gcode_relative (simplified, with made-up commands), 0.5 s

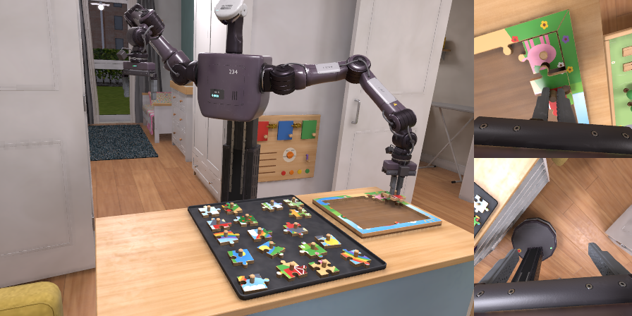R 367 -248 384, 0 0 -100, 0 -100 0, 110. L 70 706 68, 0 1 -100, -37 93 1, 11. Base. Camera 1488 563 547, -90 -33 -28, -36 93 5

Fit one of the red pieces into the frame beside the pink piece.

T2 G91 G1 X0.1 Y1.2 Z-8.5 A-0.5 B-0.1 C-0.1 S0.0
